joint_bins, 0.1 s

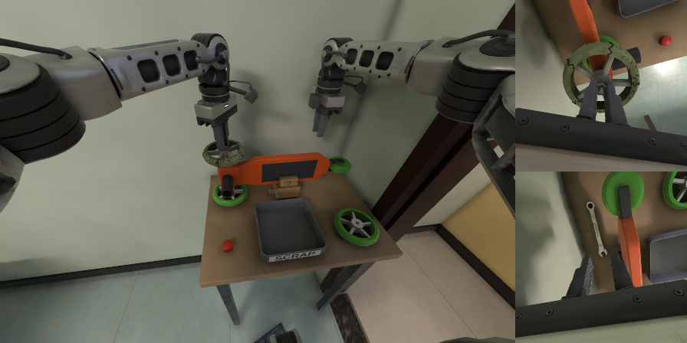R joints 108 31 -115 48 -68 90 -73, 587 -312 209, 0 0 -100, -100 6 0, 27. L joints 103 -2 -98 45 -75 94 103, 550 -4 219, 0 0 -100, -83 55 0, 12. Torso joints 345. Base. Head -11 40. Camera 123 -16 467, 75 -15 -64, -20 -98 0

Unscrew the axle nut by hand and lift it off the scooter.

128 128 128 128 128 128 128 65 129 129 126 131 130 126 174 0 128 128 128 128 128 128
